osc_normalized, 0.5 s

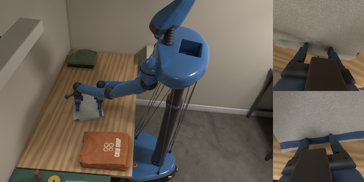R 503 9 19, 9 5 -100, 51 -86 0, 71. L 664 97 20, 8 5 -100, -51 86 0, 70. Base. Camera -51 1349 1479, 13 -74 -66, -96 -26 10

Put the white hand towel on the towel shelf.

[0.001, 0.000, 0.000, 0.001, 0.015, 0.000, -0.32, 0.000, -0.001, -0.002, -0.008, 0.004, -0.001, -0.29, 0.000, 0.000, 0.000]
